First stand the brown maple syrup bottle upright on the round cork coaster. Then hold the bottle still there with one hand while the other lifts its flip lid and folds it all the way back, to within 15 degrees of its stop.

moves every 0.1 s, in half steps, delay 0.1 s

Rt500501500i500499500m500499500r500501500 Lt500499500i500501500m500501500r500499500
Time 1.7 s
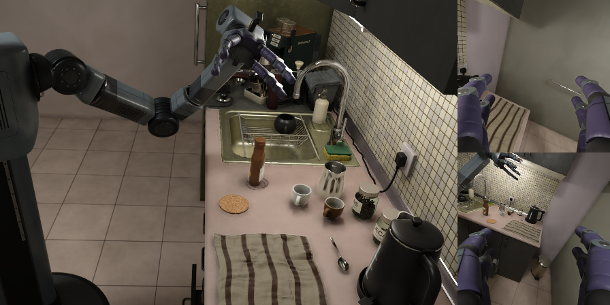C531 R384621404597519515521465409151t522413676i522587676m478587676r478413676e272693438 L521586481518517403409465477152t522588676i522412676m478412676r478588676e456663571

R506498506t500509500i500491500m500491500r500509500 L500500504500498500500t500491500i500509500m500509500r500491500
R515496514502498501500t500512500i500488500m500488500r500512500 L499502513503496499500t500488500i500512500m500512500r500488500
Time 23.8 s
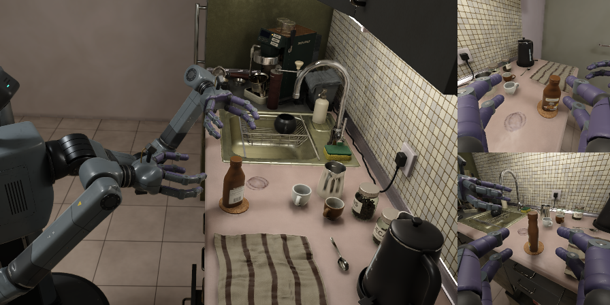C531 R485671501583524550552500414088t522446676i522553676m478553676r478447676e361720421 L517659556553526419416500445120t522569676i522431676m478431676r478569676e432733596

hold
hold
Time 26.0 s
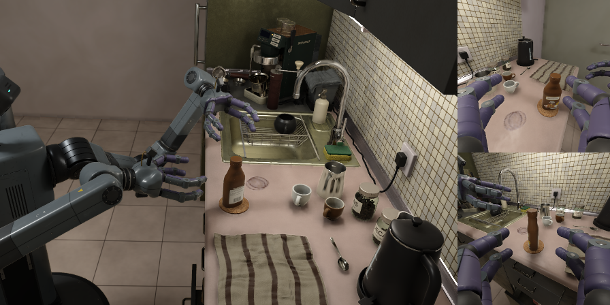C531 R485672501583524550552500414088t522446676i522553676m478553676r478447676e352679399 L517660556553526419416500445120t522569676i522431676m478431676r478569676e433736596

R500502500t500505500i500495500m500495500r500505500e491450504
R509504505t500512500i500488500m500488500r500512500e502470508
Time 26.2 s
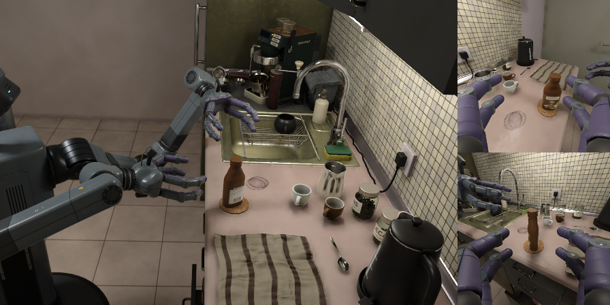C531 R485672501583524550552500414088t522446676i522553676m478553676r478447676e350673399 L517660556553526419416500445120t522569676i522431676m478431676r478569676e433736596

R519514511499498502500t500512500i500488500m500488500r500512500e516500512
R533522523t500502500i500496500m500496500r500504500 L500500500
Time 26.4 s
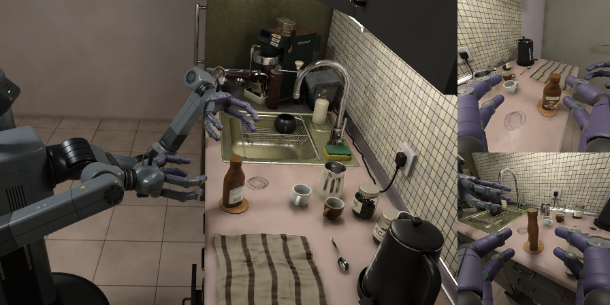C531 R486673502583524550552500415073t522454676i522546676m478546676r478454676e350669400 L517660556553526419416500445120t522569676i522431676m478431676r478569676e433736596

R547530531t500511498i500484497m500484497r500516497
R554534535500498500500t500504499i500495499m500495499r500505499
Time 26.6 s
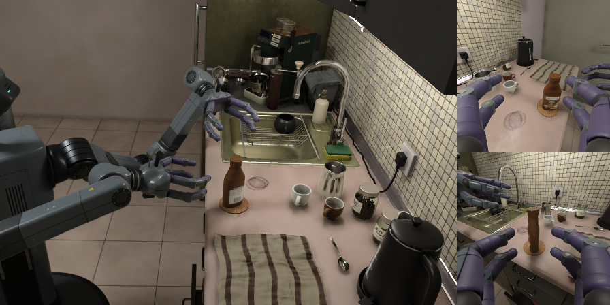C531 R490676504582525551553500415067t522456676i522543676m478543676r478457676e354670402 L517660556553526419416500445120t522569676i522431676m478431676r478569676e433736596

R555534536t500512498i500484497m500484497r500516497
R556534534500498500500t500498501i500505501m500505501r500495501
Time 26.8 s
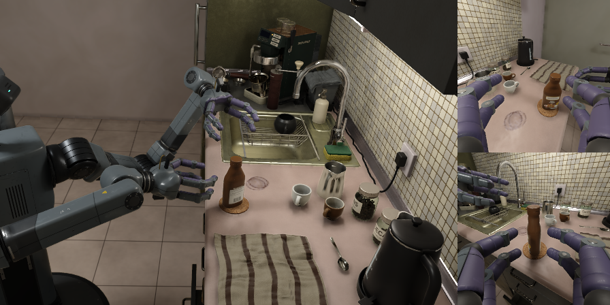C531 R497680508582525552553500415053t522462675i522535675m478535675r478465675e359673407 L517660556553526419416500445120t522569676i522431676m478431676r478569676e433736596

R555534536t500497501
R555534536499500502500i500509502m500509502r500491502
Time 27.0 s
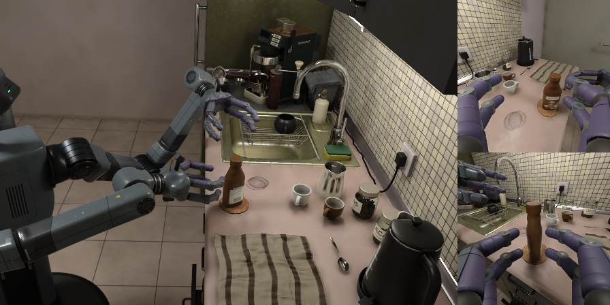C531 R503684512581525552554500416050t522464675i522533675m478533675r478467675e364677412 L517660556553526419416500445120t522569676i522431676m478431676r478569676e433736596

R552532534
R544526527500498500500t500499500
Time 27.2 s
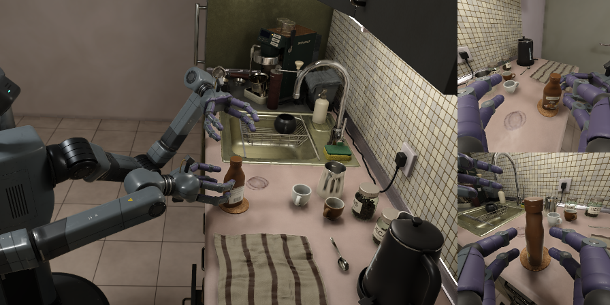C531 R509688516581526553554500416059t522461676i522539676m478539676r478461676e369681418 L517660556553526419416500445120t522569676i522431676m478431676r478569676e433736596

R534520521
R522512514
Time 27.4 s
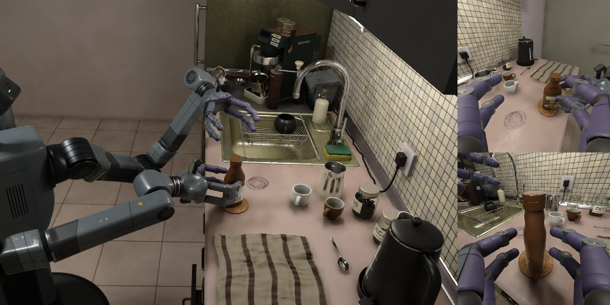C531 R514691519580527553555500417060t522460676i522540676m478540676r478460676e373685423 L517660556553526419416500445120t522569676i522431676m478431676r478569676e433736596

R514506508
R505504503
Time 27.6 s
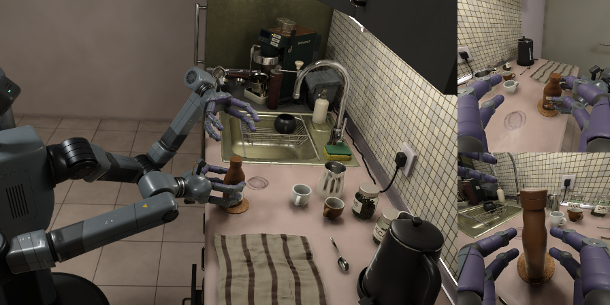C531 R516692521580526553555500417060t522460676i522540676m478540676r478460676e375687427 L517660556553526419416500445120t522569676i522431676m478431676r478569676e433736596

hold
hold
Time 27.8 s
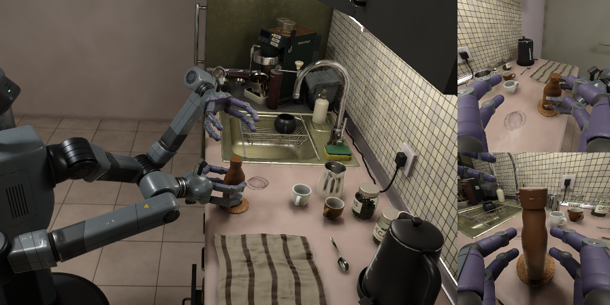C531 R516692521580526553555500417060t522460676i522540676m478540676r478460676e375688428 L517660556553526419416500445120t522569676i522431676m478431676r478569676e433736596

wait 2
Rt500501500i500499500m500499500r500501500
R501498498t500505500i500495500m500495500r500505500
hold
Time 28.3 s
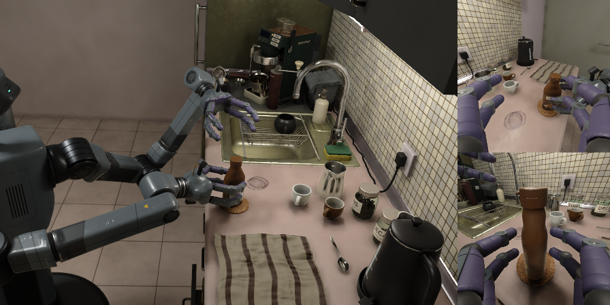C531 R516692521581526553555500417060t522460676i522540676m478540676r478460676e375688428 L517660556553526419416500445120t522569676i522431676m478431676r478569676e433736596

R501500498t500505500i500495500m500495500r500505500
Rt500505500i500495500m500495500r500505500
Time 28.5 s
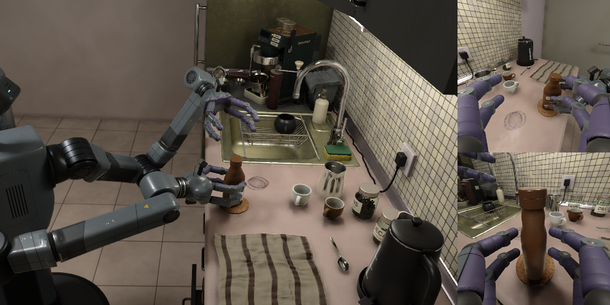C531 R516692521581526553555500417053t522464676i522536676m478536676r478464676e375688428 L517660556553526419416500445120t522569676i522431676m478431676r478569676e433736596

R498500499t500505500i500495500m500495500r500505500
Rt500505500i500495500m500495500r500505500
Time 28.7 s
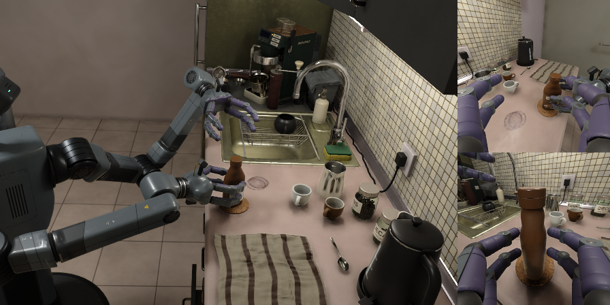C531 R517692521581526553555500417048t522466676i522534676m478534676r478466676e375688428 L517660556553526419416500445120t522569676i522431676m478431676r478569676e433736596

Rt500505500i500495500m500495500r500505500 L500502496
Rt500501500i500495500m500499500r500505500 L504504490
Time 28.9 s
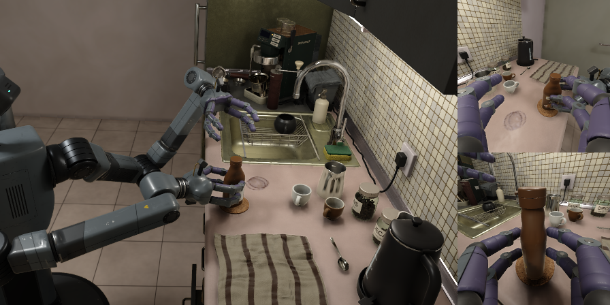C531 R516692521581526553555500417042t522469676i522531676m478531676r478469676e375688428 L517660556553526419416500445120t522569676i522431676m478431676r478569676e433736596

Rt500505499i500493498m500492498r500507498 L509508485
Rt500513495i500480493m500480493r500519493 L513512480
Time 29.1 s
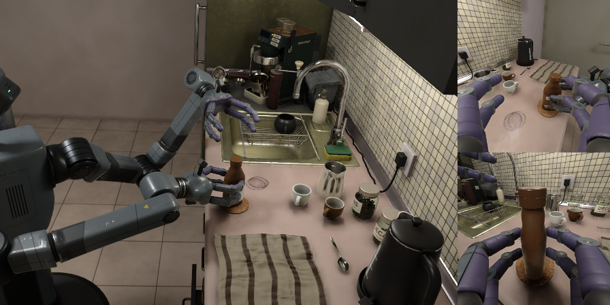C531 R516692521581526553555500417041t522470676i522530676m478531676r478470676e375688428 L518661555553526419416500445120t522569676i522431676m478431676r478569676e433736596

Rt500522492i500469488m500468488r500531488 L514516473500498500500
Rt500523491i500467486m500467486r500533486 L515516472
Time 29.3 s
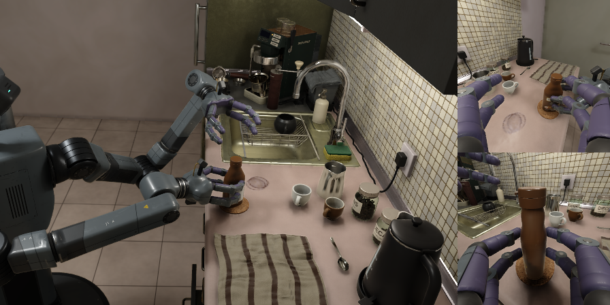C531 R516692521581526553555500417039t522471676i522529676m478529676r478471676e375688428 L519662553553526419416500445120t522569676i522431676m478431676r478569676e433737595

Rm500467487r500532487 L515514472
Ri500468487 L517514473
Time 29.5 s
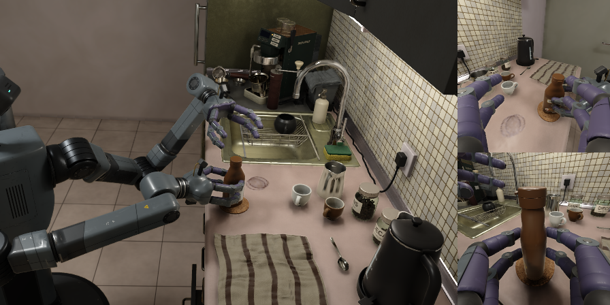C531 R516692521581526553555500417037t522472675i522528675m478529675r478472675e375688428 L521664550554526420417500444120t522569676i522431676m478431676r478569676e432738595

L513514475500498500500
L509510482
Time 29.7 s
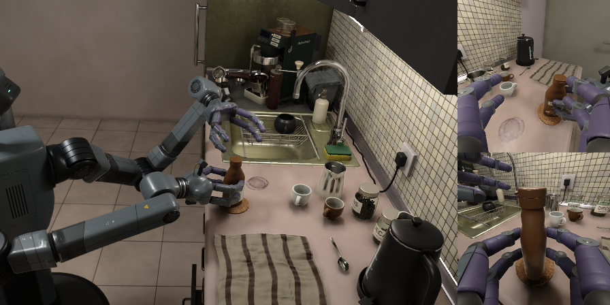C531 R516692521581526553555500417037t522472675i522528675m478529675r478472675e375688428 L523666547554526420417500444120t522569676i522431676m478431676r478569676e432739594

R498504499 L506506487
R500510500 L504504493
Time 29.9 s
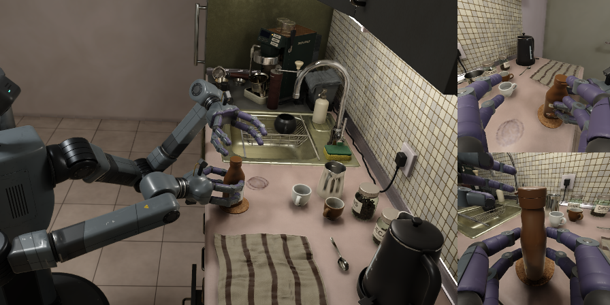C531 R516692521581526553555500417037t522472675i522528675m478529675r478472675e375688428 L524667545554526420417500444120t522569676i522431676m478431676r478569676e432739594

R500516500
R500524500
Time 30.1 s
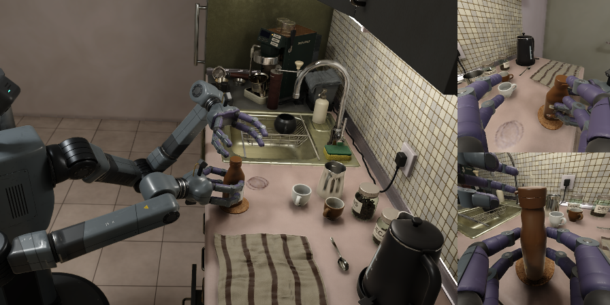C531 R516692521581526553555500417037t522472675i522528675m478529675r478472675e375688428 L525667544554526420417500444120t522569676i522431676m478431676r478569676e432739594

R500528500
R500532500
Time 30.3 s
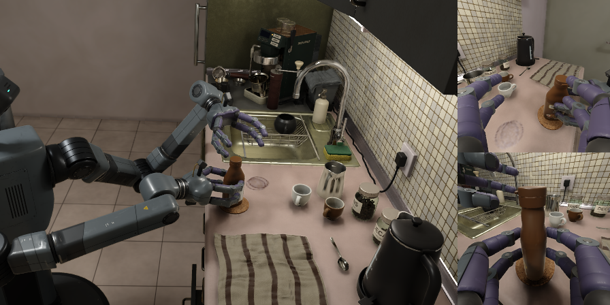C531 R516692521581525553555500416037t522472675i522528675m478529675r478472675e375689428 L524667544555526420417500444120t522569676i522431676m478431676r478569676e431740594

hold
hold
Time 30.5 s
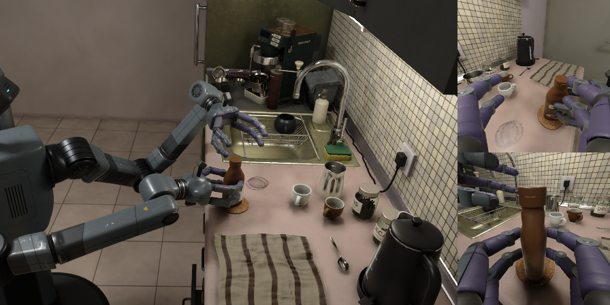C531 R516693521581524553555500416037t523472675i522528675m478529675r478472675e375689428 L524667544555526420417500444120t522569676i522431676m478431676r478569676e431740594

hold
hold
hold
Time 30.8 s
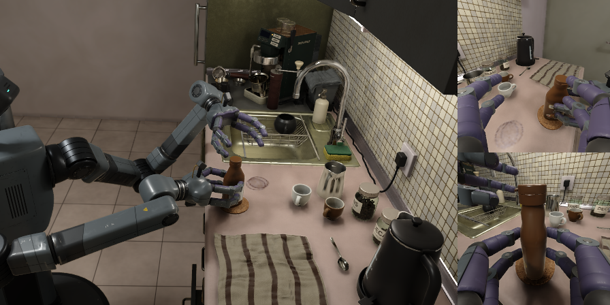C531 R516693521581524553555500416037t523472675i522528675m478529675r478472675e375689427 L524667544555526420417500444120t522569676i522431676m478431676r478569676e431740594

L505502499
hold
L505502499
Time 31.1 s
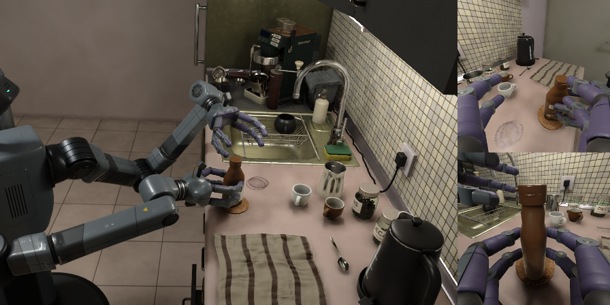C531 R516693521581524553555500416037t523472675i522528675m478529675r478472675e375689427 L524667544555526420417500444120t522569676i522431676m478431676r478569676e432740594

L504502500
hold
hold
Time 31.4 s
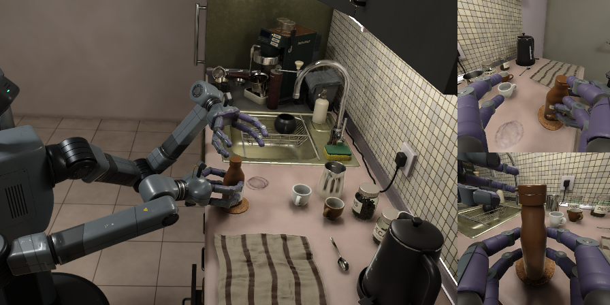C531 R516693521581524553555500416037t523472675i522528675m478529675r478472675e375689427 L525667544555526420417500444120t522569676i522431676m478431676r478569676e432739594

L508504495
L511506490
L514506485500502500500
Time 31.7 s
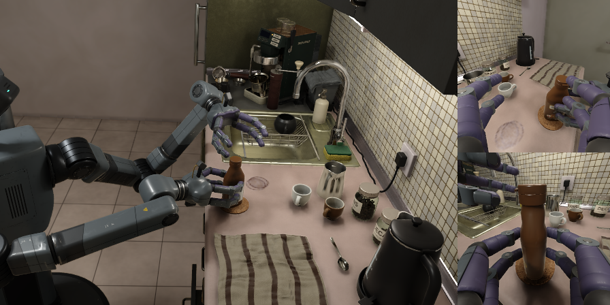C531 R516693521581524553555500416037t523472675i522528675m478529675r478472675e375689427 L525667543555526420417500444120t522569676i522431676m478431676r478569676e432739594

L516506482
L518504478
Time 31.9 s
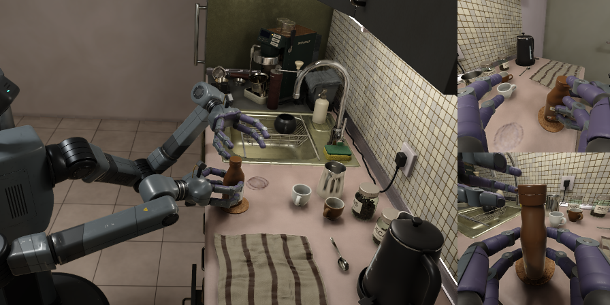C531 R516693521581524553555500416037t523472675i522528675m478529675r478472675e375689427 L526668542554526420417500444120t522569676i522431676m478431676r478569676e432739593

L517500480
L512494484
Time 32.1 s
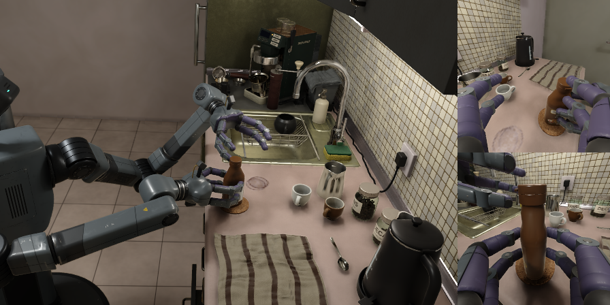C531 R516693521581524553555500416037t523472675i522528675m478529675r478472675e375689427 L528668539554526420417500444120t522569676i522431676m478431676r478569676e433739593

L508490491
L507486493
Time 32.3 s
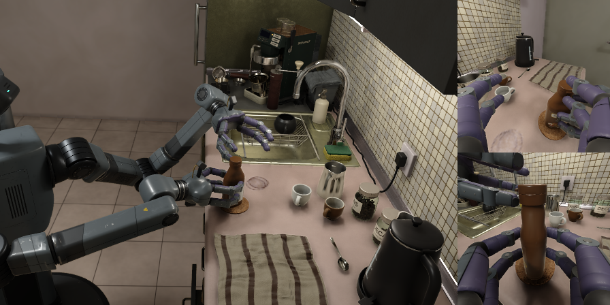C531 R516693520581524553555500416037t523472675i522529675m478529675r478472675e375689427 L529667538554526420417500444120t522569676i522431676m478431676r478569676e434738593

L510486492
L510486492
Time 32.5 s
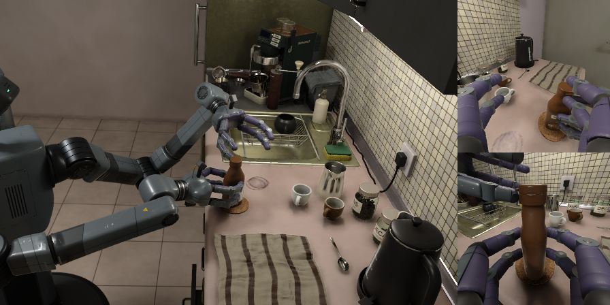C531 R516693520581524553555500416037t523472675i522529675m478529675r478472675e375690427 L529666537553526420417501445120t522569676i522431676m478431676r478570676e435737594

L508482491
L505480491
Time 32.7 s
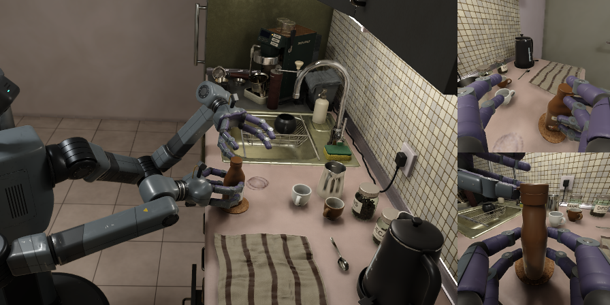C531 R516693520581524553555501416037t523473675i522529675m478529675r478472675e375690427 L530665537553527420416501445120t522569676i522431676m478431676r478571676e436736594

L507486493
L509488494
